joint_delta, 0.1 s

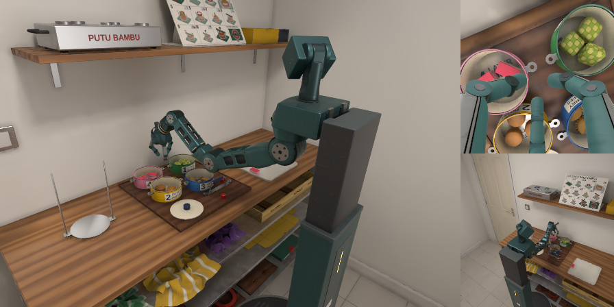R joints -7 59 70 10 -82 146, 723 69 149, 24 -18 -95, -78 -62 -8, 33, tips 0 -25 153, 21 12 153, -21 12 153. Torso joints 590. Base. Camera -376 801 760, 61 -68 -42, -73 -68 4

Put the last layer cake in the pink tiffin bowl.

R553462588528434523502t500500500i501501500m499501500 B500500500
